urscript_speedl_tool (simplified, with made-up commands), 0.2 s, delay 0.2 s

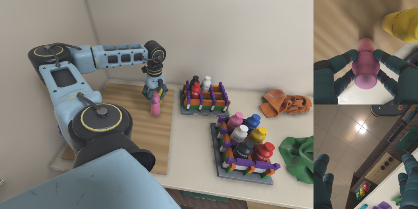R 423 291 -180, 0 100 0, -47 0 88, 112, tips 19 -66 131, 19 66 131, -19 66 131, -19 -66 131. L -9 449 492, 0 100 0, 81 0 59, 22, tips 19 19 130, 19 -19 131, -19 -21 131, -19 22 130. Base. Head 62 45. Camera 1454, 0 71 71, 100 0 0

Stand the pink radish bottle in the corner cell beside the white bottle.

right: speedl(in_tool([0.000, 0.000, 0.000, 0.00, 0.00, 0.00]), a=5)
right: rq_move(0)
right: set_thumb([0.000, 0.000, 0.000])
right: set_index([0.000, 0.000, 0.000])
right: set_middle([0.000, 0.000, 0.000])
right: set_ring([0.000, 0.000, 0.000])
left: speedl(in_tool([-0.005, -0.001, -0.165, 0.00, 0.00, 0.00]), a=5)
left: rq_move(240)
left: set_thumb([-0.003, -0.014, -0.004])
left: set_index([0.000, 0.019, -0.013])
left: set_middle([0.000, 0.025, -0.008])
left: set_ring([0.000, -0.026, -0.011])
set_base([0.000, 0.000, 0.00])
set_head([0.00, 0.00])
